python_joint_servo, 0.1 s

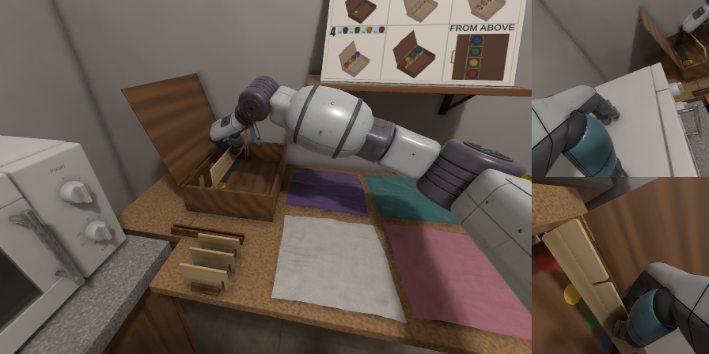R joints 116 34 -73 91 64 -58 -22, 916 -39 1031, 54 -19 -82, 35 94 1, 0, tips 21 50 153, 29 69 154, 6 69 154. L joints 45 89 31 128 93 -96 38, 495 428 1213, 0 0 -100, -100 0 0, 119, tips 21 14 152, 30 -130 154, 6 -130 154. Torso joints 357. Base. Head -12 31. Camera 247 -18 1329, 84 -17 -52, -20 -98 0
right.servo_j([2.025, 0.586, -1.270, 1.585, 1.123, -1.015, -0.387])
right.gripper.move(0.000)
right.move_thumb(0.021, 0.050, 0.153)
right.move_index(0.029, 0.069, 0.154)
right.move_middle(0.006, 0.069, 0.154)
left.servo_j([0.788, 1.550, 0.543, 2.239, 1.630, -1.676, 0.661])
left.gripper.move(0.119)
left.move_thumb(0.021, 0.014, 0.152)
left.move_index(0.030, -0.130, 0.154)
left.move_middle(0.006, -0.130, 0.154)
torso.move(0.357)
base.move(0.000, 0.000, 0.000)
head.move(-0.202, 0.549)

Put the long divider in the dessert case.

right.servo_j([2.030, 0.590, -1.288, 1.587, 1.123, -1.001, -0.379])
right.move_thumb(0.025, 0.067, 0.147)
right.move_index(0.029, 0.057, 0.150)
right.move_middle(0.007, 0.064, 0.152)
left.servo_j([0.790, 1.552, 0.544, 2.238, 1.632, -1.676, 0.661])
torso.move(0.356)
head.move(-0.201, 0.550)
